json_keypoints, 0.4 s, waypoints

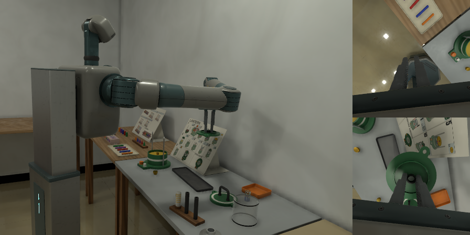R 662 -186 1033, 0 -1 -100, 75 -66 0, 23. L 392 436 1076, 0 0 -100, 67 -74 0, 16. Base. Camera -546 -1138 1348, 70 70 -16, 71 -70 4
{"right": {"points": [661.8, -184.9, 1153.0, 645.9, -171.4, 1032.9, 677.9, -199.8, 1033.1]}, "left": {"points": [393.0, 436.1, 1196.4, 404.6, 422.7, 1076.3, 380.3, 449.6, 1076.4]}, "base": [0.0, 0.0, 0.000]}

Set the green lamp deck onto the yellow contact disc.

{"right": {"points": [619.0, -27.6, 1142.1, 609.6, -24.3, 1022.1, 628.5, -30.7, 1022.1]}, "left": {"points": [393.0, 436.2, 1196.4, 404.7, 422.8, 1076.4, 380.4, 449.8, 1076.5]}}
